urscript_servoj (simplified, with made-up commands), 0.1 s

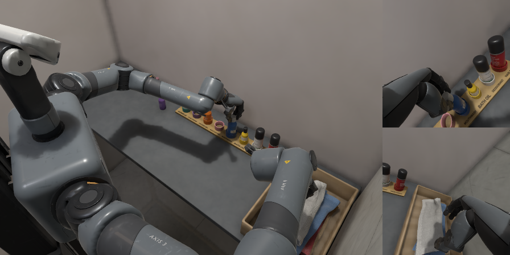R joints 91 88 -95 109 -108 52 -124, 568 -259 207, -1 -2 -100, 99 -11 -1, 58, tips 17 9 124, 27 84 125, 6 84 125, -16 84 121. L joints 49 47 -58 100 31 -75 73, 650 146 114, -1 0 -100, -98 -19 1, 14, tips 17 -32 123, 25 -64 124, 6 -62 125, -14 -58 120. Torso joints 667. Base. Camera 150 -534 933, 29 63 -72, 89 -46 -4
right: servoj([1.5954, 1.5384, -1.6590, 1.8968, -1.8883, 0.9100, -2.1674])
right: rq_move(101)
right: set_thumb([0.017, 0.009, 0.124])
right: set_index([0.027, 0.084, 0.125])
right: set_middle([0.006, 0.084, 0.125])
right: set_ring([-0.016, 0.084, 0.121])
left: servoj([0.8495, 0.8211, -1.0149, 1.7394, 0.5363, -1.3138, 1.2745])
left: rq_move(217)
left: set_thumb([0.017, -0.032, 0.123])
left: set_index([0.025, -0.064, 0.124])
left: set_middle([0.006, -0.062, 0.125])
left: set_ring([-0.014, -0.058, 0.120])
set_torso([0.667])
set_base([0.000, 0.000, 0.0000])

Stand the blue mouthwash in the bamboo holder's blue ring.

right: set_thumb([0.017, 0.010, 0.124])
right: set_index([0.027, 0.083, 0.125])
left: servoj([0.8483, 0.8198, -1.0158, 1.7370, 0.5347, -1.3115, 1.2746])
left: rq_move(255)
left: set_thumb([0.019, -0.044, 0.120])
left: set_index([0.025, -0.058, 0.123])
left: set_middle([0.006, -0.057, 0.123])
left: set_ring([-0.013, -0.058, 0.120])
set_base([0.000, 0.000, 0.0001])
